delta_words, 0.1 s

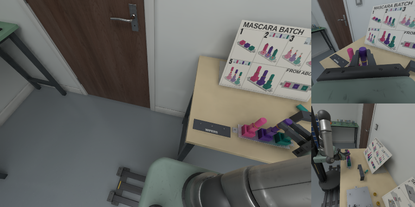R 454 471 211, -40 17 90, 91 0 41, 21. Base. Camera 1458, 0 85 53, 100 0 0

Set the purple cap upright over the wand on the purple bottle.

R down 3 tipaway 0 close 21 B500500500
